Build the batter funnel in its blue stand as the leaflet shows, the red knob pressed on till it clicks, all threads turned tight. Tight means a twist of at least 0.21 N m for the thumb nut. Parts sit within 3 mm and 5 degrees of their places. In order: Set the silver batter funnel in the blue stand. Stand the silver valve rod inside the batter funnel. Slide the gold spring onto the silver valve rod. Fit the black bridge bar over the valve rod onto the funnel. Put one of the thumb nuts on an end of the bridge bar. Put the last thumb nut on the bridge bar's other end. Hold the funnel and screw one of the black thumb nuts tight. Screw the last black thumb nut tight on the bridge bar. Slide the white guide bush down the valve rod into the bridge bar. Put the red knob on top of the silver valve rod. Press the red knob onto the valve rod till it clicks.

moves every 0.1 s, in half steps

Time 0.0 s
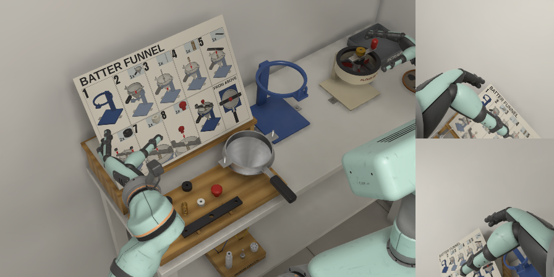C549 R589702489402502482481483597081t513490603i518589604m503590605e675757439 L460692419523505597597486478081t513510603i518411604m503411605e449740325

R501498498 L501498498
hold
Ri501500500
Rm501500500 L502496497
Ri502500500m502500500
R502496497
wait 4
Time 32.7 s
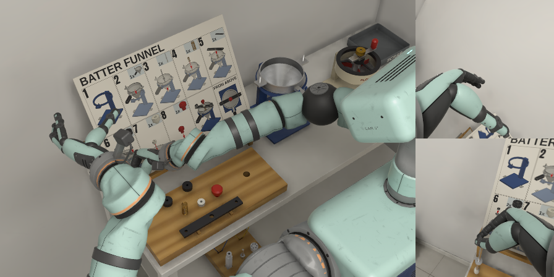C549 R450760446449579467446500584000t513533604i515543605m505537557e557713460 L444671412501505600599486500081t513510603i518411604m503411605e457710311

R508464502i499504501
R509474505m500500505
hold
hold
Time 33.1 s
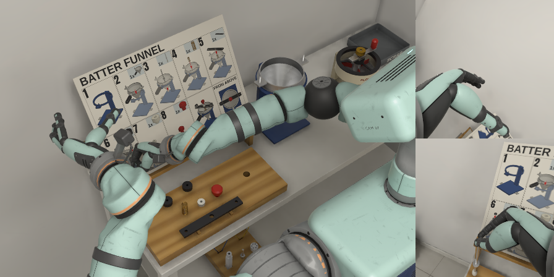C549 R451757447449579467446500584000t513532605i514547605m505537562e558711462 L444671412501505600599486500081t513510603i518411604m503411605e457710311

hold
hold
hold
hold
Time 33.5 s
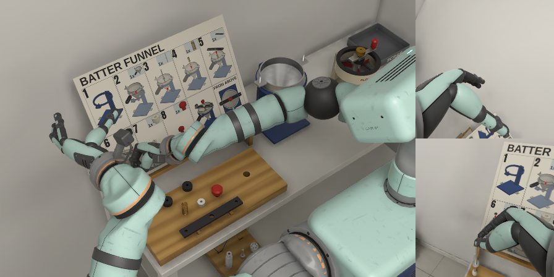C549 R451757447449579467446500584000t513532605i514547605m505537562e558711462 L444671412501505600599486500081t513510603i518411604m503411605e457710311

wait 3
Rt500498500i500502500
Rt500493500i499507500
hold
hold
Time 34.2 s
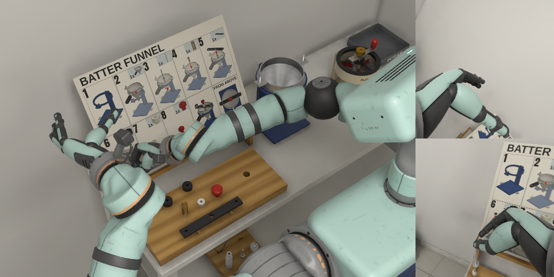C549 R451757447449579467446500584004t513527605i513551605m505537562e558711462 L444671412501505600599486500081t513510603i518411604m503411605e457710311

hold
hold
hold
R501510498
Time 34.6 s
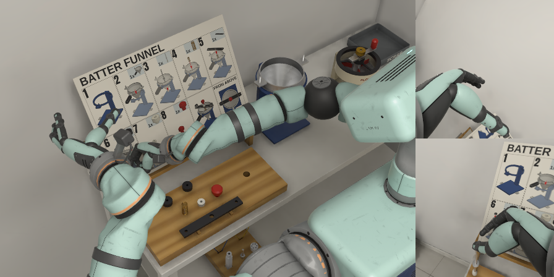C549 R451757447449579467446500584007t513525605i513553605m505537562e558711462 L444671412501505600599486500081t513510603i518411604m503411605e457710311

R499528497
R501536498
R503536499e493510484
R503532499e492500486
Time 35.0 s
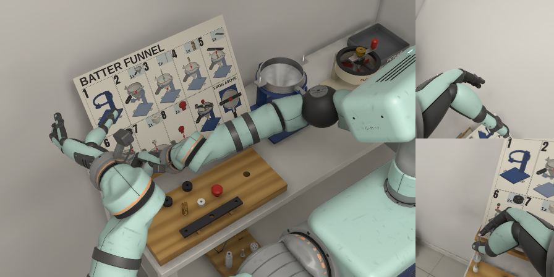C549 R450765447449579467445500584007t513525605i513553605m505537562e557715460 L444671412501505600599486500081t513510603i518411604m503411605e457710311

R503526499e492502486
R503516499
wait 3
R504496500
Rt500503500i500497500
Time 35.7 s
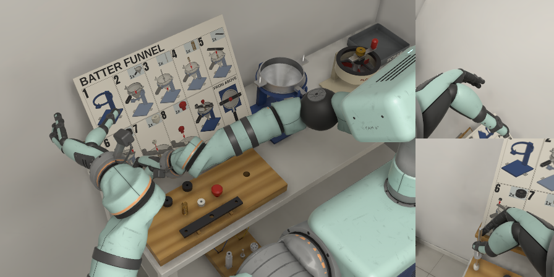C549 R450769447449579467446500584007t513525605i513553605m505537562e556715458 L444671412501505600599486500081t513510603i518411604m503411605e457710311

Rt500506500i501495500
Ri501495500
Rt500502500i500498500
Rt500505498i500494498m500500499
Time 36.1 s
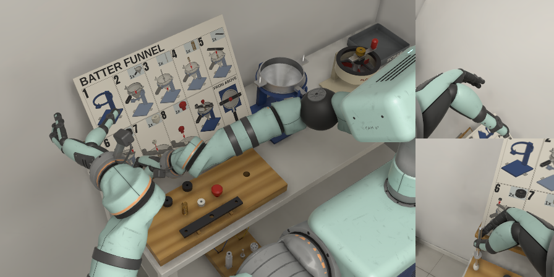C549 R450769447449579467446500584000t513530605i514549606m505537562e556715458 L444671412501505600599486500081t513510603i518411604m503411605e457710311

Rt500501500i500498500m499500500
Rt500505499i501495499m500500499
Rt501507498i501493498m500500497
Ri501493497
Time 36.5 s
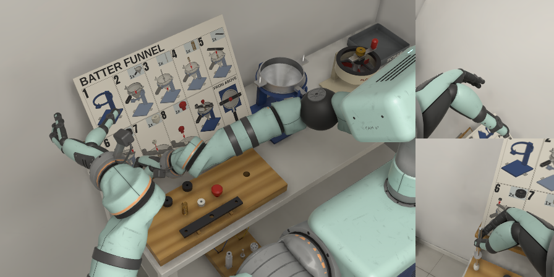C549 R450769447449579467446500584000t513532604i514547605m505537561e556715458 L444671412501505600599486500081t513510603i518411604m503411605e457710311

Rt501508497i501492497
Rm500500497
hold
hold
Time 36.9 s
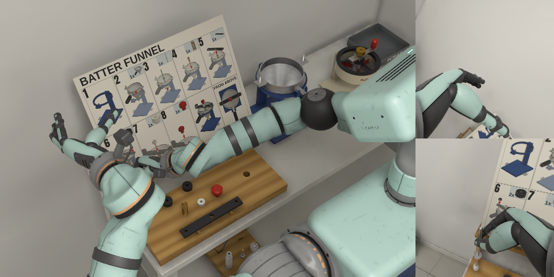C549 R450769447449579467446500584000t513532604i514546605m505537557e556715458 L444671412501505600599486500081t513510603i518411604m503411605e457710311

Rt501507498m500500497
R505496499
hold
Rm500500498
hold
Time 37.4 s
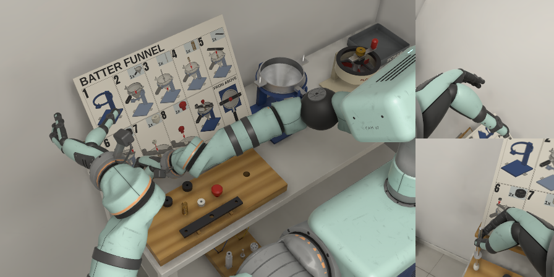C549 R450769447449579467446500584000t513532604i514546605m505537554e556715458 L444671412501505600599486500081t513510603i518411604m503411605e457710311

hold
R503480499
R503466499
R504462498
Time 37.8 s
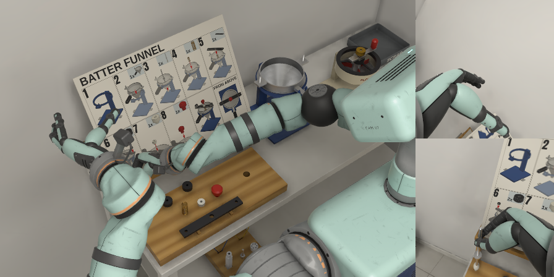C549 R450765447449579467446500584000t513532604i514546605m505537554e556714459 L444671412501505600599486500081t513510603i518411604m503411605e457710311

R505462499
R510464503
R517466510
R531466523500508500500e522480534
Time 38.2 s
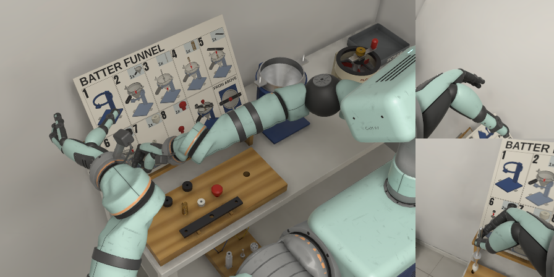C549 R453757449448579467446500584000t513532604i514546605m505537554e558710463 L444671412501505600599486500081t513510603i518411604m503411605e457710311

R547466534500514500500e530480543
R562460545500516500500e543480553
R573454554500518500500e552476558
R575454558500520500500
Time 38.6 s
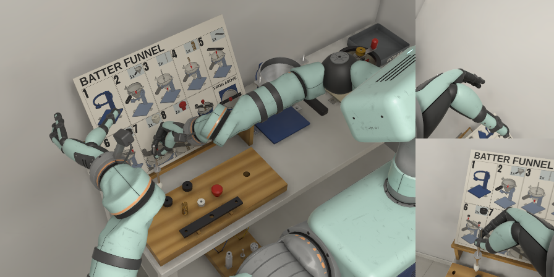C549 R466749460444579475458499591000t513532604i514546605m505537554e568705475 L444671412501505600599486500081t513510603i518411604m503411605e457710311

R577452559500520500500
R576452556500520500500
R576452556500520500500e558468539
R575454558501520498500e559462534
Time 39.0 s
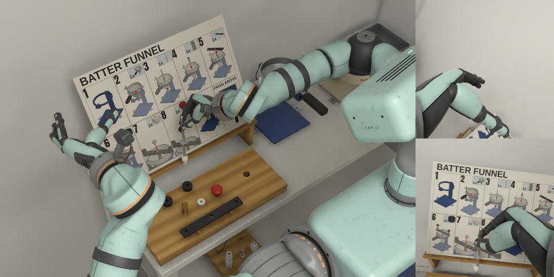C549 R482739473440579484473499596000t513532604i514546605m505537554e582700486 L444671412501505600599486500081t513510603i518411604m503411605e457711311

R575454558499520497500e563466530
R575452558498520499500e564468526
R577452559500520500500e566468522
R577454559500520500500e568468519
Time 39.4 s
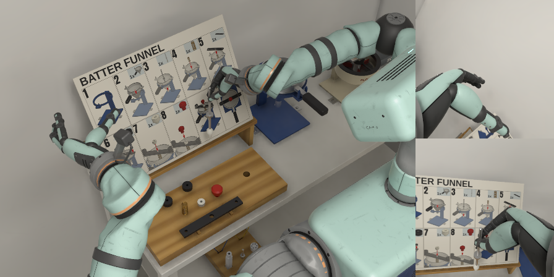C549 R499729486439579493488500599000t513532604i514546605m505537554e596692492 L444671412501505600599486500081t513510603i518411604m503411605e457711311

R574452560500520500500e562468513
R574454560501520498500e562466509
R576456561501522498500e562464504
R577458563500522500500
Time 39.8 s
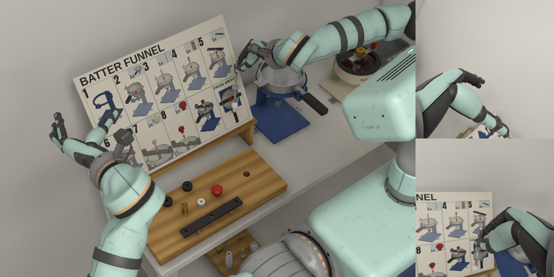C549 R515719500438579503503499600000t513532604i514546605m505537554e611685494 L444671412501505600599486500081t513510603i518411604m503411605e457711311

R573464566500522500500
R572472570500518500500
R570478574500514500500
R568484577500512500500
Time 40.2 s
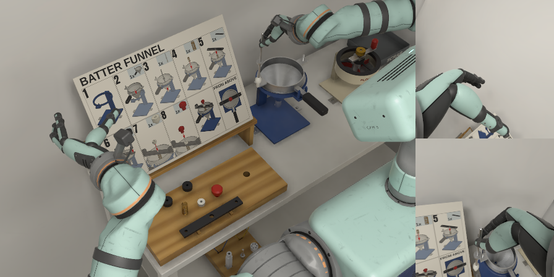C549 R530714516439579510516500599000t513532604i514546605m505537554e626681493 L444671412501505600599486500081t513510603i518411604m503411605e457711311

R566492581501512498500
R566498581501514498500
R562504576500514500500
R549530559500510500500
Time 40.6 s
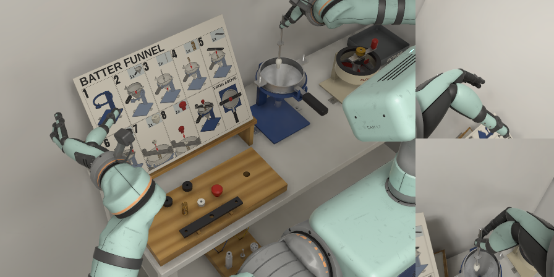C549 R544715534441579515525500597000t513532604i514546605m505537554e637682491 L444671412501505600599486500081t513510603i518411604m503411605e457711311

R534556541500506500500
R518572520e506528501
R505578503
R501578498
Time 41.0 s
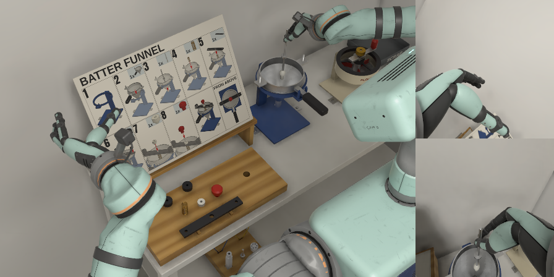C549 R547732538441579516527500596000t513532604i514546605m505537554e639688491 L444671412501505600599486500081t513510603i518411604m503411605e457711311

R501574498
R502556497
R502536497
R501518498
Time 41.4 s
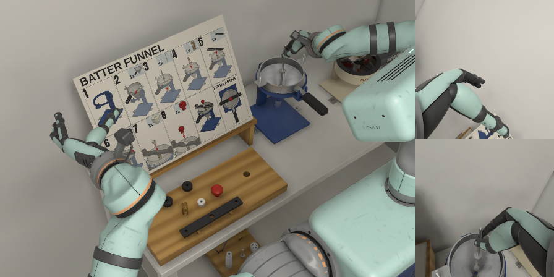C549 R547744538441579516527500596000t513532604i514546605m505537554e638696492 L444671412501505600599486500081t513510603i518411604m503411605e457711311

hold
hold
hold
hold
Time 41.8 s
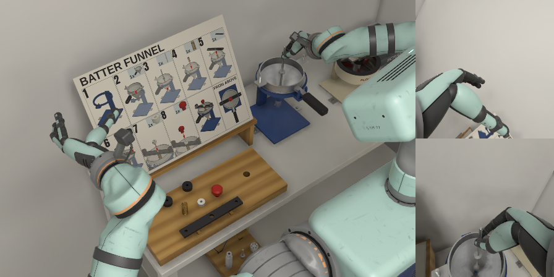C549 R546744538441579516527500596000t513532604i514546605m505537554e638696492 L444671412501505600599486500081t513510603i518411604m503411605e457711311

hold
hold
Rt502508498i501493498m500501499
hold
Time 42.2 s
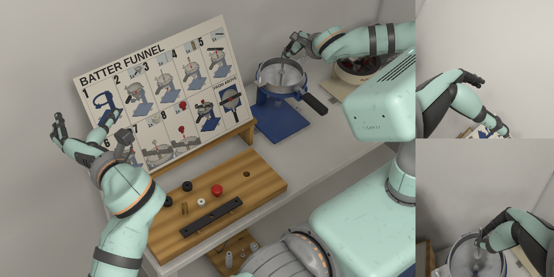C549 R546744538441579516527500596000t513532604i514546605m505538553e638696492 L444671412501505600599486500081t513510603i518411604m503411605e457711311

hold
hold
R501504498503500499500t501504498i501496498m500499501
R502510497504500500500t501503499i501497499m500499502
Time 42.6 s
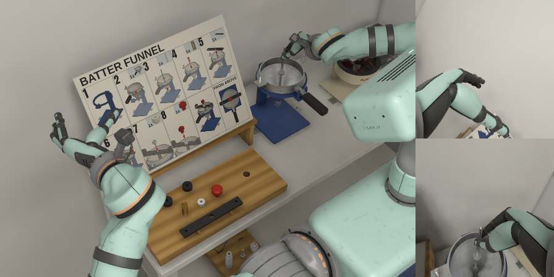C549 R546745538441579517527499596000t514532604i514547605m505538553e637697492 L444671412501505600599486500081t513510603i518411604m503411605e457711311

R502512497503502502500t501502499i500498499m500499503
R501510498503500502500t501504499i501496499m500499503
Rt501507498i501492498m500500501
Ri501492497m500500499
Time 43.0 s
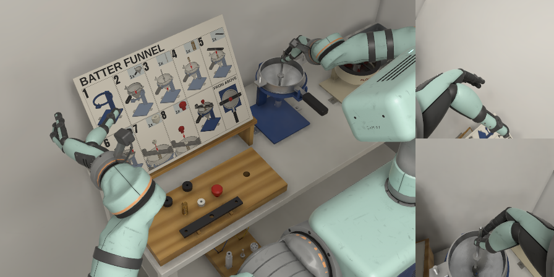C549 R546747538441578519527497596000t514532604i514547606m505537556e637699492 L444671412501505600599486500081t513510603i518411604m503411605e457711311

Rt501508498i501492497
Rt501506498i501494498m500501498
Ri501495498m500500499
R503498499t501505498
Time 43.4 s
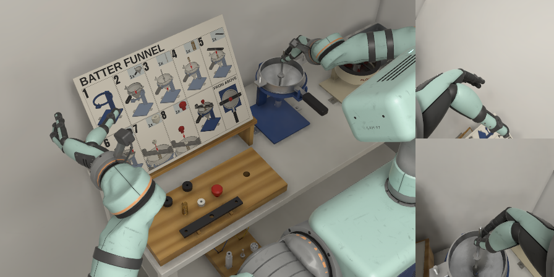C549 R546747538441578519527497596000t514532604i514547605m505537554e637699492 L444671412501505600599486500081t513510603i518411604m503411605e457711311

R504500500t500504499i500496499m500500501
R504502500t501506498i501494498m500500502
R504502500t500508498i501492498m500500501
Rm500500499
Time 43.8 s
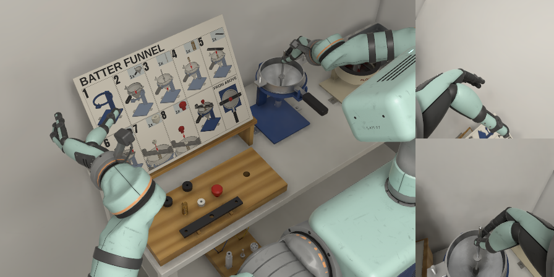C549 R547748538441578519527497596000t514532604i514547606m505537555e638699492 L444671412501505600599486500081t513510603i518411604m503411605e457711311

R503500502t500507498i501493498
R503502502t501505498i501495498m500500499
R503504499t501504499i501496499m500500501
R501508498t501503499i501497499m500500502e495500501
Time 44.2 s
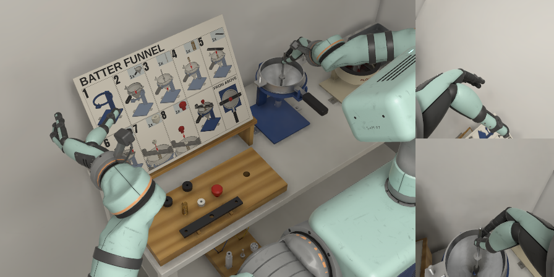C549 R547750538441578519527497596000t514532604i514547606m505537555e638700492 L444671412501505600599486500081t513510603i518411604m503411605e457711311

R501512498501502498500m500500503
R500518496504502498500t500502499i500498499m500499503
R497524494505500496500m500499503
R499516495
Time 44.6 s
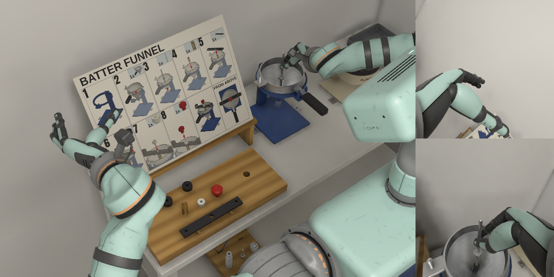C549 R546754538442579521527494596000t514532604i514547606m505536558e636701492 L444671412501505600599486500081t513510603i518411604m503411605e457711311

Rt499503499i500496499m500500502
Rt499507498i501492497m500501500
Rt499508498i501491497m500500498
hold
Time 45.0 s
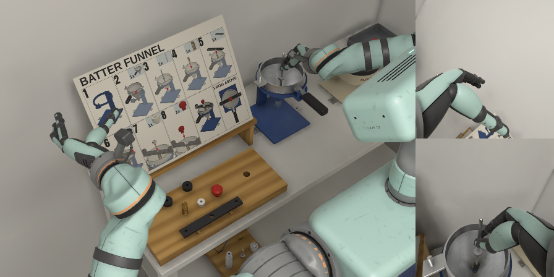C549 R547754537443579521527494596000t514532604i514546605m505537558e636702492 L444671412501505600599486500081t513510603i518411604m503411605e457711311

R503496499m500500497
R501494498t500506498i501494498
R501494498t500505498i501495498m500500498
R502494497t500503499i501496499m500500499
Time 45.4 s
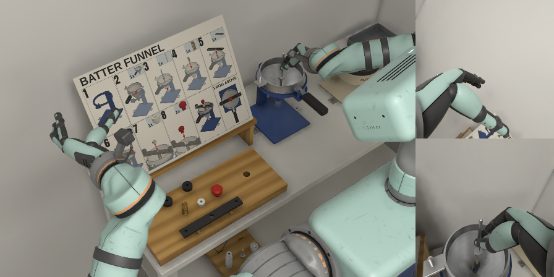C549 R547754537443579521527494596000t513532604i514547605m506537556e636702492 L444671412501505600599486500081t513510603i518411604m503411605e457711311

R502494497i501497499m500500501
Rm500500502
Rt500503499
Ri500497499m500500502
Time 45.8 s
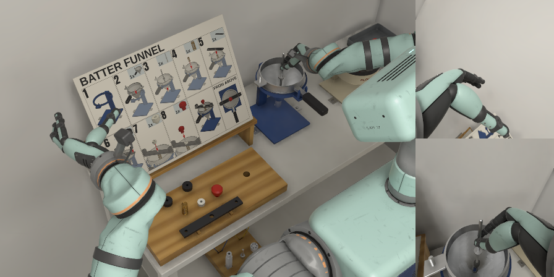C549 R547754537442579521527494596000t513532604i514547606m506537557e636702492 L444671412501505600599486500081t513510603i518411604m503411605e457711311

hold
R503498499499500502500t500504499i500496499
Rt500505498i500494498
R503496499499500502500i501494498m500500499
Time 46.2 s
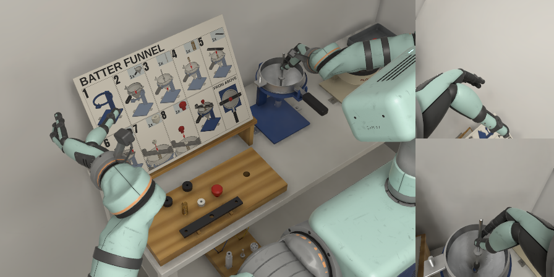C549 R547754537442579520527495596000t513532604i513547606m506537558e636702492 L444671412501505600599486500081t513510603i518411604m503411605e457711311

R502496501496500502500t500504499i501495498
R502498501496500502500t501505499i501495498
R503498499496500502500t501508498i501493497m500500498
R503498499i501492497m500500498
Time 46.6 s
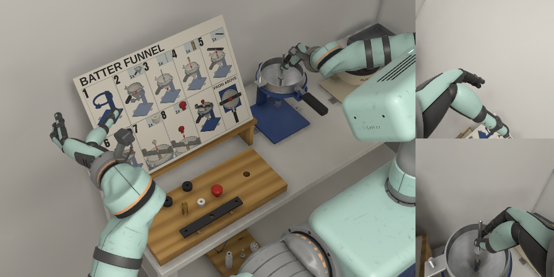C549 R547754538441578518527498596000t513532604i514546605m506537557e637701492 L444671412501505600599486500081t513510603i518411604m503411605e457711311

R503496499499500502500m500500497
R503496499499500502500
Rm500500498
Rm500501498
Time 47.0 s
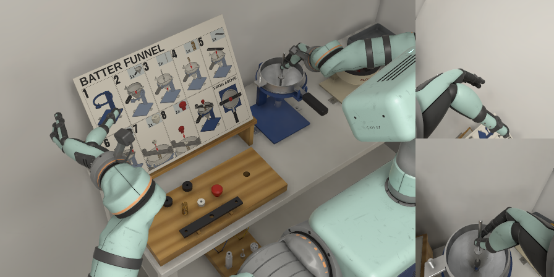C549 R547754538440578518527499596000t513532604i514546605m506537554e637701492 L444671412501505600599486500081t513510603i518411604m503411605e457711311

hold
hold
R501498498i501493498
hold
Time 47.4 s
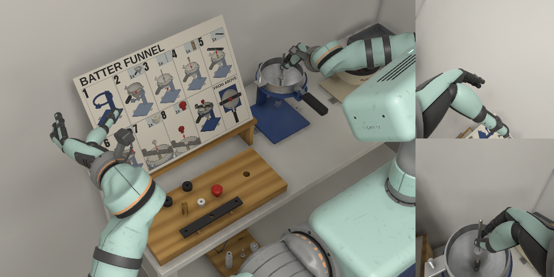C549 R547754538440578518527499596000t513532604i514547605m506538553e637701492 L444671412501505600599486500081t513510603i518411604m503411605e457711311

R500498496t500507498m500500501
Rt500505498i501494498
R500496496t500504499i501495499m500499502
R500496496t500503499i500496499m500499502
